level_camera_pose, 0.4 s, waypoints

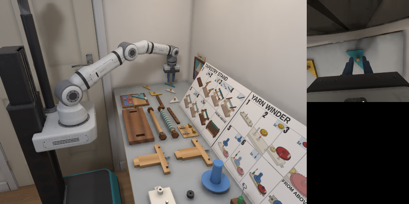R 124 598 1496, -2 100 10, 99 1 16, 25. Base. Camera 638, 0 46 89, 100 1 0
R531650624498600510599501516025 B500500500

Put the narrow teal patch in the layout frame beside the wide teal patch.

R531654623498600510599501515000
